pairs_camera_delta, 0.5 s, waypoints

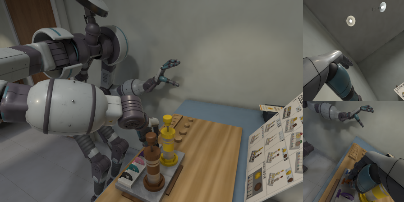R -9 182 721, 7 90 44, 51 -41 76, 0, tips 21 48 153, 34 67 155, 9 68 155. L 160 -169 1094, 87 17 -47, 8 87 48, 119, tips 21 14 152, 30 -130 154, 6 -130 154. Base. Camera 543, -5 -91 -40

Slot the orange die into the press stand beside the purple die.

R: position x=+0 y=+0 z=+0 grip=+11 thumb thumb_x=+0 thumb_y=-7 thumb_z=+0 index index_x=+0 index_y=+8 index_z=-1 middle middle_x=+0 middle_y=+7 middle_z=-1 | L: position x=+0 y=+0 z=+0 thumb thumb_x=+0 thumb_y=+0 thumb_z=+0 index index_x=+0 index_y=+0 index_z=+0 middle middle_x=+0 middle_y=+0 middle_z=+0
